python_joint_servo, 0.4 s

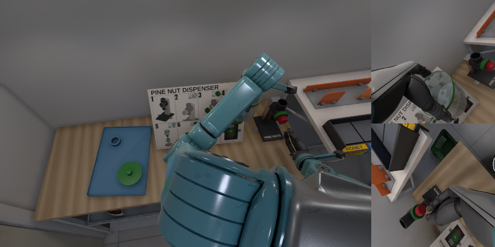R joints 33 12 -84 78 -27 -48 -114, 480 28 165, 86 52 5, 18 -20 -96, 5, tips 15 37 125, 21 57 126, 4 56 125. L joints 24 20 -21 117 5 -102 39, 468 230 317, 0 0 -100, -96 -30 0, 96, tips 15 11 123, 20 -104 124, 4 -101 126. Torso joints 549. Base. Camera -25 243 836, 50 23 -84, 37 -93 -3
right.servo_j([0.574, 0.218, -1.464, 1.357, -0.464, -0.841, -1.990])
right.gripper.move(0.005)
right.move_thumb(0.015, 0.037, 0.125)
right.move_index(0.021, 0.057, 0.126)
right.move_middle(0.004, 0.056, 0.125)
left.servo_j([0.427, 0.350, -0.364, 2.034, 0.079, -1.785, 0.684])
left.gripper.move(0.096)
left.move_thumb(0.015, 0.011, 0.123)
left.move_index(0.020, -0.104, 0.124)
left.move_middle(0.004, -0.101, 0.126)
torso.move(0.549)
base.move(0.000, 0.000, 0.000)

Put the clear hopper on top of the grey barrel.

right.servo_j([0.562, 0.240, -1.472, 1.424, -0.488, -0.892, -2.004])
right.move_middle(0.004, 0.057, 0.125)
left.servo_j([0.762, 0.190, -0.565, 1.690, 0.012, -1.854, 0.898])
left.gripper.move(0.084)
left.move_thumb(0.014, -0.005, 0.126)
left.move_index(0.021, -0.098, 0.126)
left.move_middle(0.004, -0.091, 0.126)
torso.move(0.548)
